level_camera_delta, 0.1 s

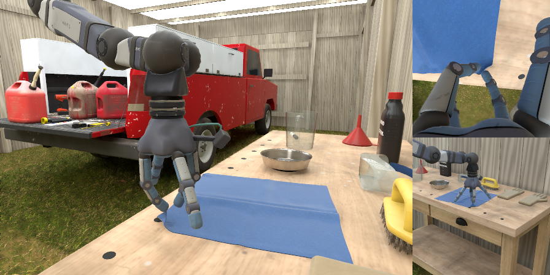R -62 201 449, 2 100 -2, -89 1 -45, 9, tips 0 -13 146, 108 0 134, 0 12 148, -107 0 136. Base. Camera 347, 0 19 98, 100 -1 0

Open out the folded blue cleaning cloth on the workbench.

R495500498501500501520t500491500i506500495m500510498r496500497 B500500500
